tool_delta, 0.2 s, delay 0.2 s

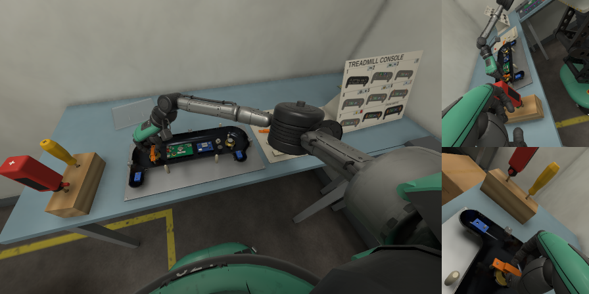R -242 471 348, -4 100 1, -98 -4 -19, 5, tips 15 32 124, 16 59 125, 7 45 63, -11 42 56, -22 42 51. L -522 293 96, 0 100 -1, -87 0 -49, 16, tips 17 -25 107, 17 -68 108, 6 -43 74, -10 -41 66, -21 -39 59. Base. Head -15 47. Camera 516, 2 79 62, 100 -2 0

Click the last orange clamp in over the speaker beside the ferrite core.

R500500498500500500502t500499500i499503500m500499505r500499506l500499503 L500500500500500500499t500500500i500500500m500500500r500500500l500500500 B500500500
